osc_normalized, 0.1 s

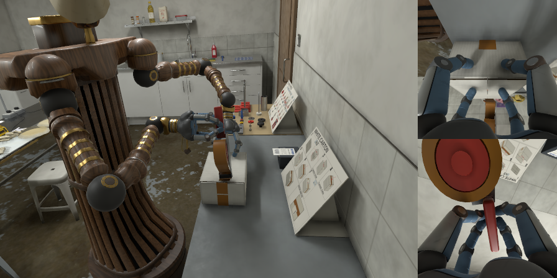R 587 95 1118, 93 36 -1, -31 82 48, 17, tips 0 -15 175, 30 2 177, 16 22 173, -9 -3 172. L 518 273 881, 19 -49 -85, 45 81 -37, 90, tips 0 55 179, 55 0 179, 0 -55 179, -55 0 179. Base. Camera 1067 -782 1544, -47 77 -43, 87 49 -7

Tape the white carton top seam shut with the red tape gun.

[-0.007, 0.029, -0.031, -0.041, 0.013, -0.007, 0.98, 0.000, 0.000, 0.000, 0.000, 0.000, 0.000, 0.000, 0.000, 0.000, 0.000, 0.000, 0.000, 0.000, 0.002, -0.001, 0.000, 0.000, 0.000, 0.08, 0.000, 0.000, 0.000, 0.000, 0.000, 0.000, 0.000, 0.000, 0.000, 0.006, 0.001, 0.004, 0.000, 0.000, 0.000]
